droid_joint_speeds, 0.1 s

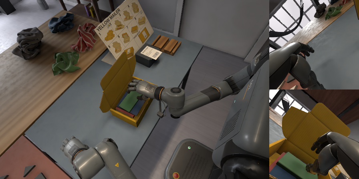R joints 7 20 -53 115 -47 -61 67, 520 -4 112, 60 4 -80, 79 6 61, 41, tips 17 17 124, 26 75 125, 6 75 125, -15 75 121. L joints 2 34 -1 121 24 -74 18, 557 340 113, 14 1 -99, -99 0 -14, 96, tips 17 17 120, 30 -110 121, 6 -111 123, -18 -111 119. Torso joints 662. Base. Camera 230 311 794, 37 -41 -83, -83 -55 -10

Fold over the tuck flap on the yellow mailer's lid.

[-0.01, -0.01, 0.03, 0.15, 0.22, -0.12, -0.19, 0.61, 0.001, 0.027, -0.001, 0.003, -0.031, 0.000, 0.000, -0.031, 0.000, 0.001, -0.031, 0.000, 0.00, 0.00, 0.00, -0.01, 0.00, 0.00, 0.00, 0.00, 0.000, 0.000, 0.000, 0.000, 0.000, 0.000, 0.000, 0.000, 0.000, 0.000, 0.000, 0.000, 0.001, 0.000, 0.000, 0.00]
